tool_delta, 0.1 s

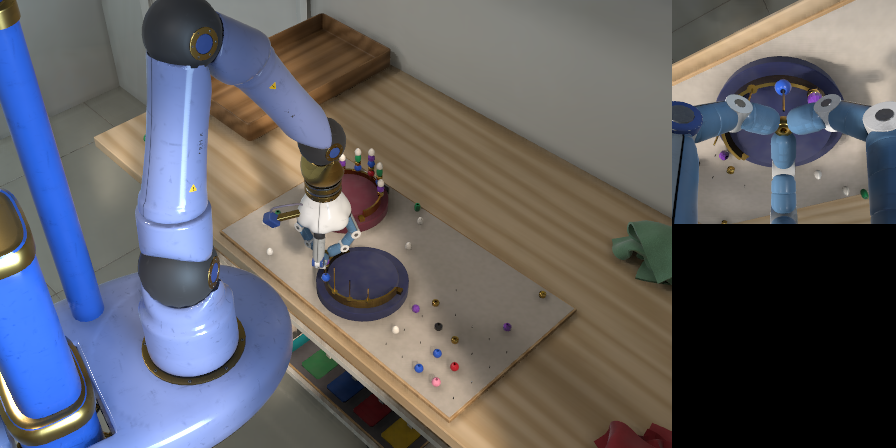R -29 1033 1029, 0 100 1, 19 -1 98, 8, tips 0 -12 132, 10 5 132, -10 6 132. Base. Camera 1141, -1 68 73, 100 1 0

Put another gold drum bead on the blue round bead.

R500500502500500500492t500504498i494497496m506497496
